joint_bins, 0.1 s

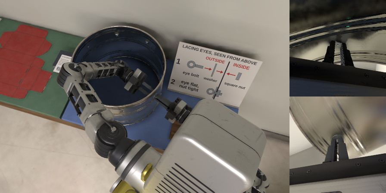R joints 51 6 -91 83 6 14 -21, 347 249 204, 0 100 1, -40 1 -92, 6. L joints 66 75 -110 83 5 83 22, 346 284 206, 1 -100 -1, 91 0 41, 15. Torso joints 474. Base. Camera -7 46 1117, 32 25 -91, 64 -77 1

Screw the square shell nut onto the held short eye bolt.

134 128 121 128 149 130 157 1 131 129 124 130 129 127 83 0 128 128 128 128
